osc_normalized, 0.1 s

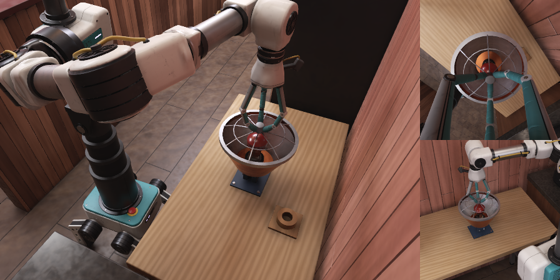R 577 2 224, 2 -3 -100, 21 -98 3, 17, tips 0 -14 197, 13 7 198, -13 8 198. Camera 665 -624 793, -25 66 -71, 94 35 0

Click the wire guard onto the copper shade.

[-0.001, 0.000, 0.025, 0.000, 0.000, 0.000, 0.76, 0.000, 0.000, 0.000, 0.000, 0.000, 0.000, 0.000, 0.000, 0.000]
